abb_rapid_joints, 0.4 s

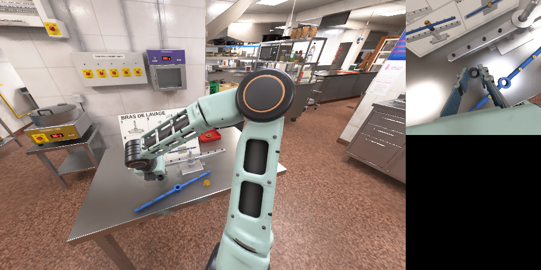R joints 60 31 89 129 -75 56 -82, 487 24 64, 46 -23 -86, -42 -91 1, 29. Torso joints 241. Base. Camera -3 88 551, 73 -45 -51, -52 -85 0
MoveAbsJ [59.8,30.9,89.0,129.3,-75.4,56.0,-81.6], vmax, fine, tool0;
g_MoveTo 28.6;
Set_torso [241.2];
Set_base [0.0,0.0,0.0];

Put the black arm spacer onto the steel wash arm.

MoveAbsJ [74.9,31.7,98.5,123.1,-68.5,61.5,-92.1], vmax, fine, tool0;
g_MoveTo 0.1;
Set_torso [242.0];
Set_base [0.1,0.0,0.0];
